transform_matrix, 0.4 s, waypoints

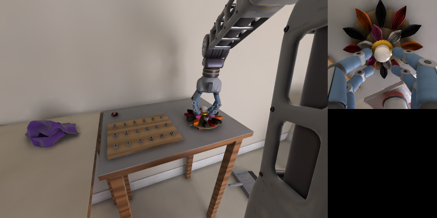R 748 -172 70, 1 0 -100, -51 -86 0, 33, tips 19 -25 147, 18 25 147, -18 24 147, -18 -24 146. Base. Head -19 28. Camera 327 160 344, 83 -29 -47, -33 -94 0
matrix: 0.860 -0.510 0.010 0.748 -0.510 -0.860 -0.001 -0.172 0.009 -0.005 -1.000 0.070; gripper: 0.033; thumb: 0.019 -0.025 0.147; index: 0.018 0.025 0.147; middle: -0.018 0.024 0.147; ring: -0.018 -0.024 0.146
base: 0.000 0.000 0.000
head: -0.334 0.489

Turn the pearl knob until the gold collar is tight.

matrix: 0.931 0.366 0.010 0.746 0.366 -0.931 -0.008 -0.187 0.006 0.011 -1.000 0.070; thumb: 0.019 -0.025 0.146; index: 0.018 0.024 0.147
base: 0.000 0.000 0.001
